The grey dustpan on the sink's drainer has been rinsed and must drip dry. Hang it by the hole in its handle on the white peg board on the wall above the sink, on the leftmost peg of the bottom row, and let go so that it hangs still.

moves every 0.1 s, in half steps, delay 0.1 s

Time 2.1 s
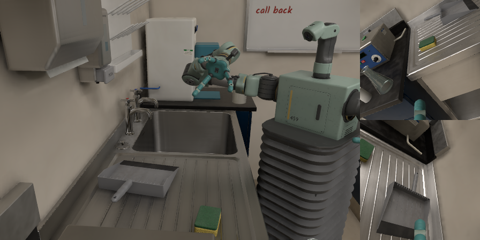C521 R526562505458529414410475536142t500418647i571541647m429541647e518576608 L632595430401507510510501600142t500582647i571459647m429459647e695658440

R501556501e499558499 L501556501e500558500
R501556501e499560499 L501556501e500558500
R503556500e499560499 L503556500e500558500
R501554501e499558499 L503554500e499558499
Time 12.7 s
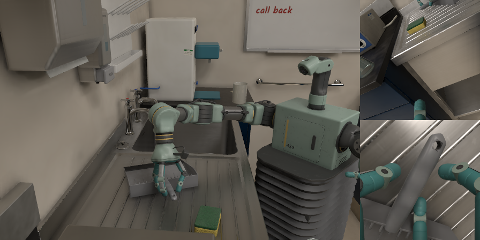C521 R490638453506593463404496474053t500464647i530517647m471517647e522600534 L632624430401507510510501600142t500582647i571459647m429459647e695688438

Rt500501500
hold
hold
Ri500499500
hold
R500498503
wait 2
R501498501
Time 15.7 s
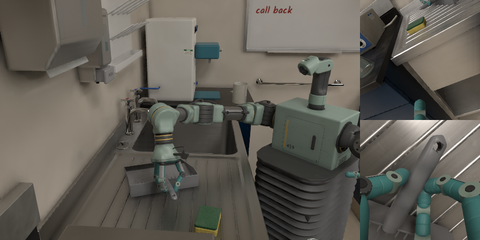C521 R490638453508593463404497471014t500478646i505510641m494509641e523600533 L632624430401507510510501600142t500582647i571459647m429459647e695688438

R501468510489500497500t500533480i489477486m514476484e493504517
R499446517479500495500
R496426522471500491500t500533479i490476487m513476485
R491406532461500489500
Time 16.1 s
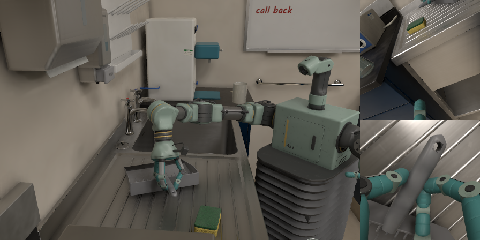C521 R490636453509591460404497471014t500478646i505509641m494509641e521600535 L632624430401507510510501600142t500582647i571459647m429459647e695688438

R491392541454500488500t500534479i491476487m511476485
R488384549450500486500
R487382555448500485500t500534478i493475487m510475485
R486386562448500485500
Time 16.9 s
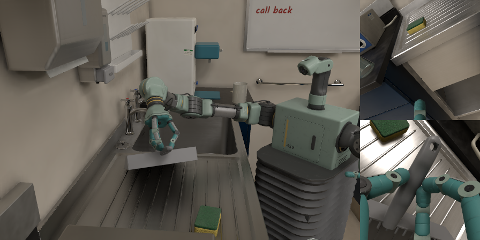C521 R486603466520560422404497473013t500477646i506509642m494509642e513603560 L632624430401507510510501600142t500582647i571459647m429459647e695688438

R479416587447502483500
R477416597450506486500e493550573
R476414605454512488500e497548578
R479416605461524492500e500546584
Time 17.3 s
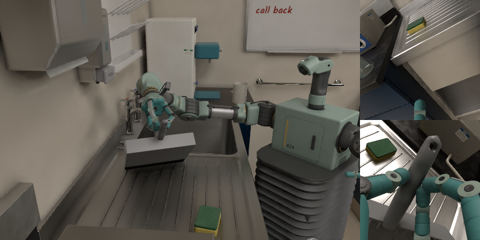C521 R483590478523534409403497475013t500477646i506508642m494508642e511610572 L632624430401507510510501600142t500582647i571459647m429459647e695688438

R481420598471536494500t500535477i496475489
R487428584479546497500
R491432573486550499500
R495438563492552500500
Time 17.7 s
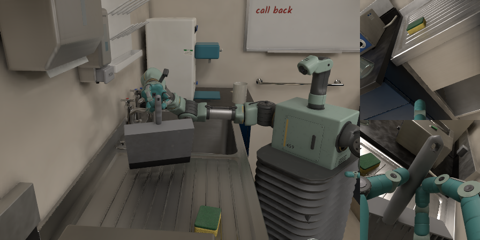C521 R479579491512518402401498487013t500477646i505508642m493508643e511616585 L631624430401507510510501600142t500582647i571459647m429459647e695687439

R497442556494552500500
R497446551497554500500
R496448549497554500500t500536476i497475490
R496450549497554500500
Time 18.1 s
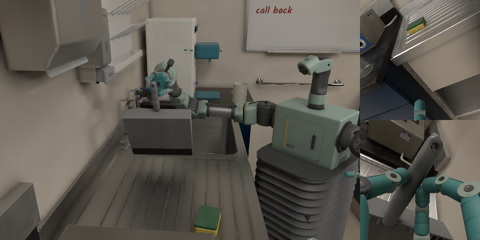C521 R477569501482513403402498518013t500477646i505508642m493508643e513615596 L632624430401507510510501600142t500582647i571459647m429459647e695687439

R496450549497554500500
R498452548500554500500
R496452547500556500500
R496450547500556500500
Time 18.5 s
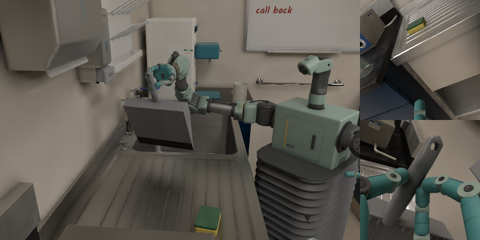C521 R475563509455513411411498545013t500477646i505508642m493508643e515610602 L631624430401507510510501600142t500582647i571459647m429459647e695687439

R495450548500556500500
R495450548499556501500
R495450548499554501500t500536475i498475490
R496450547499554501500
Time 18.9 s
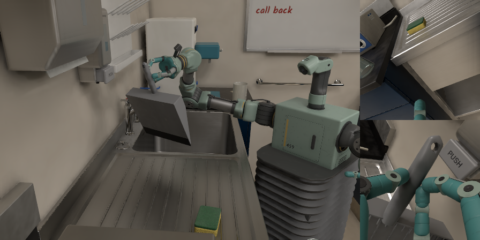C521 R473556516432513428427498568013t500477646i505508642m493508643e517602603 L632624430401507509510501600142t500582647i571459647m429459647e695687439

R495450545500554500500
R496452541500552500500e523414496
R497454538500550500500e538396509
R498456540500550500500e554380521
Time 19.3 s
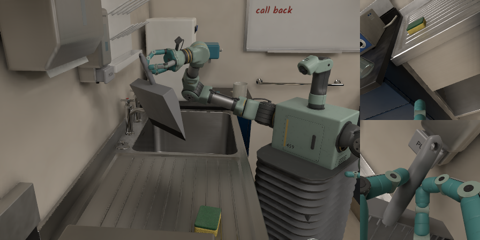C521 R471549523415513449449498586013t500477645i505508642m493508643e518593601 L631624430401507509510501600142t500582647i571459647m429459647e695687439

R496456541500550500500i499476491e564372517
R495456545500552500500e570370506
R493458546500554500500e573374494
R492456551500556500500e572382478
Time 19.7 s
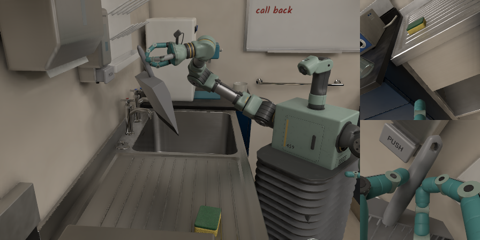C521 R470543529405513472472498596013t500477645i505508642m493508643e526574604 L632623430401507509510501600142t500582647i571459647m429459647e695688438

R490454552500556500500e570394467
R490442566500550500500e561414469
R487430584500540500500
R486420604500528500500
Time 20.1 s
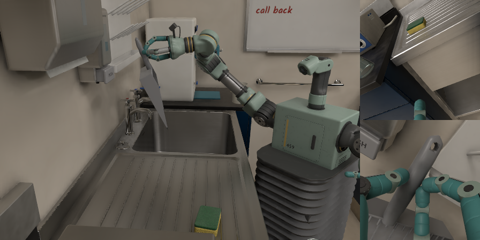C521 R468537537401513500500497600013t500477645i505508642m493508643e537558601 L632624430401507510510501600142t500582647i571459647m429459647e694688438

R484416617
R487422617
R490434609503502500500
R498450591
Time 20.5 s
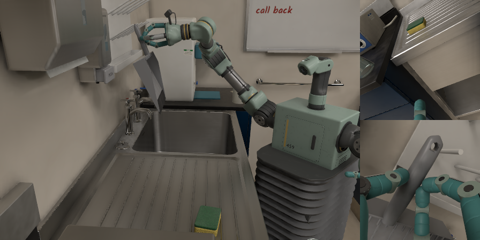C521 R465526553402513512512497599013t500477645i505508642m493508643e542554604 L632624430401507510510501600142t500582647i571459647m429459647e694688438

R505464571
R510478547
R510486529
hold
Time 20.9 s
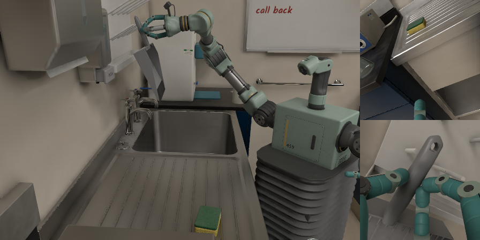C521 R465520565402513512512496599013t500477645i505508642m493508643e544555609 L632624430401507510510501600142t500582647i571459647m429459647e694688438

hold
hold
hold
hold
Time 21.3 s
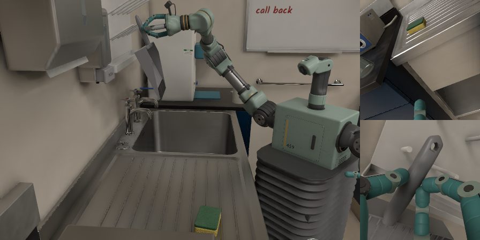C521 R466519567402512512512496599013t500477645i505508642m493508643e544555610 L632624430401507510510501600142t500582647i571459647m429459647e694688438

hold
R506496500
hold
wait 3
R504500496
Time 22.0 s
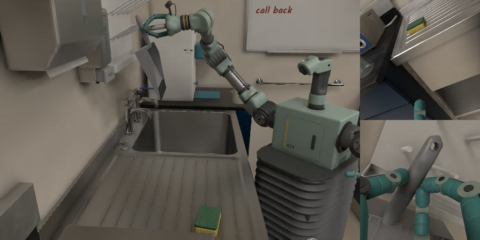C521 R466519567402512512512496599013t500477645i505508642m493508643e545555611 L632624430401507510510501600142t500582647i571459647m429459647e694688438

R505506490503500497500
R505512482504502496500
R505514479507502493500
R502514482506504492500
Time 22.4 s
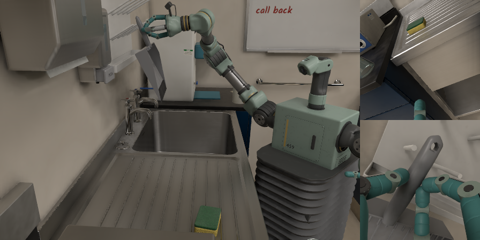C521 R466520565402513513512495599013t500477645i505508642m493508643e545555610 L632624430401507510510501600142t500582647i571459647m429459647e694688438

R499510487506504492500
hold
hold
R503498500
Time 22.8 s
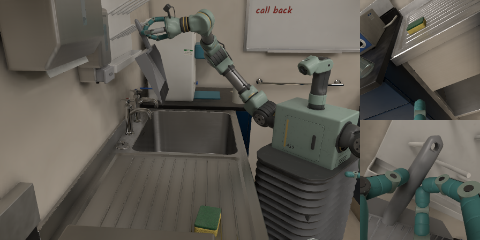C521 R466522563403516515514491599013t500477645i505508642m493508643e545553607 L632624430401507510510501600142t500582647i571459647m429459647e694688438

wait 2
R501498499
R499498496
R496500496
R496500498
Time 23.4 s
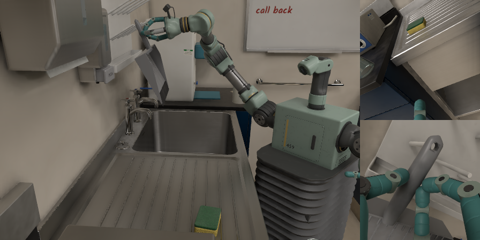C521 R466523562403517515514491599013t500477645i505508642m493508643e545553607 L632624430401507510510501600142t500582647i571459647m429459647e694688438

R496500501
R497500503
R496500504
R494502503
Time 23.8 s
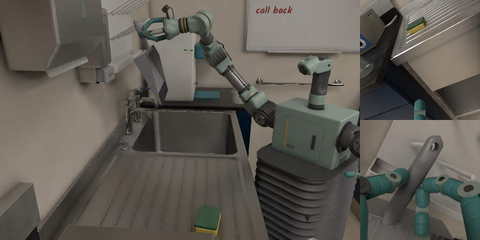C521 R465523562403517515514491599013t500477645i505508642m493508643e544553606 L632624430401507510510501600142t500582647i571459647m429459647e694688438

R491502502
R491502502
R490502504
R489504502m509475486
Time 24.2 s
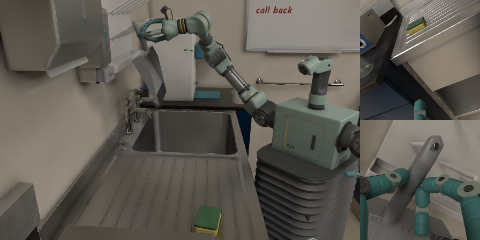C521 R463524562403517515514491599013t500477645i505508642m493508643e543554606 L632624430401507510510501600142t500582647i571459647m429459647e694688438

R486504502
R481506503
R479508503
R474512504
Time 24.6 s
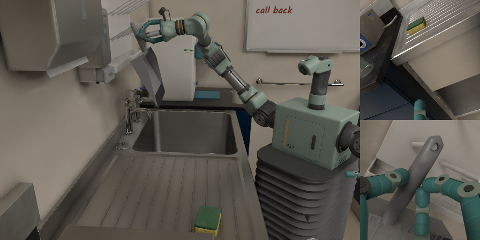C521 R461525562403517515514491599013t500477645i505508642m493508643e542555606 L632624430401507510510501600142t500582647i571459647m429459647e694688438

R470514506497500500500
R466516504496502501500
R466518504
R467516503496504501500
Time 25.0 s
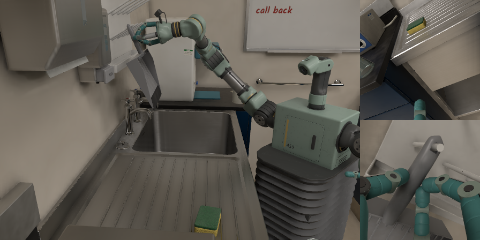C521 R457528563403517515514492599013t500477645i505508642m493508643e540557606 L632624430401507510510501600142t500582647i571459647m429459647e694688438

R473514503496502501500
R479510503
R489504502
hold
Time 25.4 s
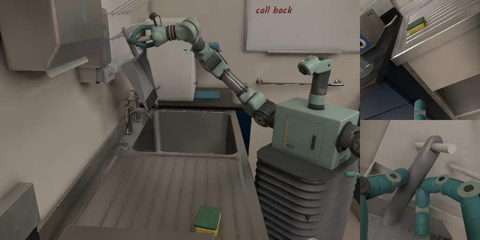C521 R452530563403516516515494599013t500477645i505508642m493508643e538559605 L631624430401507510510501600142t500582647i571459647m429459647e694688438

hold
hold
hold
hold
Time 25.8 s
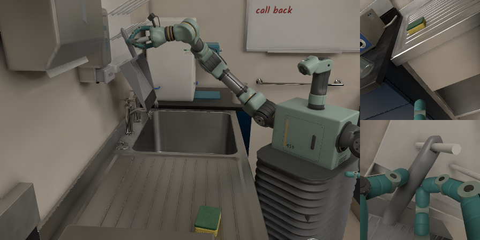C521 R451531563403516516515494599013t500477645i505508642m493508643e537559605 L631624430401507510510501600142t500582647i571459647m429459647e694688438

Rt500520490i497490496m505486494
Rt500499500i499500500m501500500
Rt500499500i501501500m499501500
Rt500498500i503502500m498501500
Rt500498499i504502500m497501499
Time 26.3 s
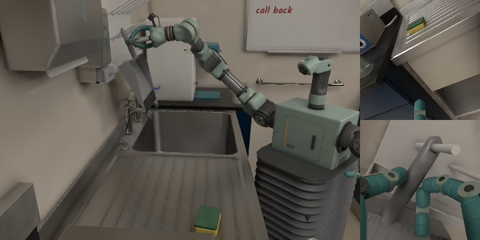C521 R451531563403516516515494599017t500474646i506509642m491510643e537559605 L632624430401507510510501600142t500582647i571459647m429459647e694688438

Rt500492500i513506502m487505501
Rt500489501i517506504m480507503
Rt500493501i516505504m484506503
Rt500499501i511503503
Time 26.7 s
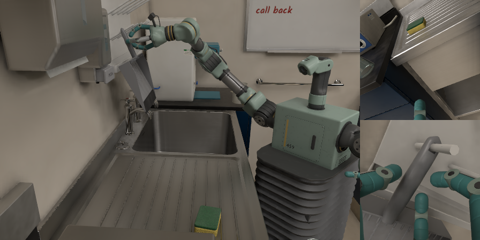C521 R451531563403516516515494599041t500466646i519514645m478514645e538559605 L632624430401507510510501600142t500582647i571459647m429459647e694688438

Ri506502501
R503498503t500493501i511505501m491505501
R505498506t500490500i512506500m489505501
R511494506
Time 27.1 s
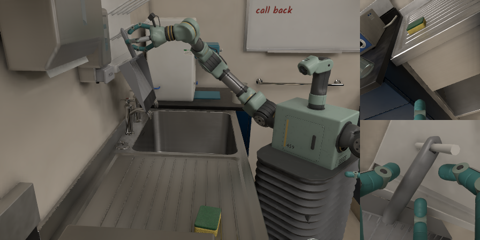C521 R451531563403517516515494599057t500462647i530518647m469519646e538559605 L632624430401507510510501600142t500582647i571459647m429459647e694688438

R520492504
R531488502m498501500
R544484498
R558476496
